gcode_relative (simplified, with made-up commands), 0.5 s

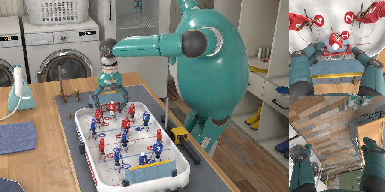R 310 -310 313, 1 0 -100, 0 100 0, 126, tips 0 -75 146, 12 74 147, -12 74 147. L 426 440 87, 1 -2 -100, 99 16 1, 75, tips 0 49 146, 12 -39 146, -12 -48 147. Base. Camera 342 1679 718, -3 -90 -43, -100 3 1

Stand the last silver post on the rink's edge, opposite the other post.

T2 G91 G1 X-0.3 Y-0.1 Z27.5 A0.0 B0.0 C0.0 S86.1
T2 M100 (index) 0.0 -6.2 1.0
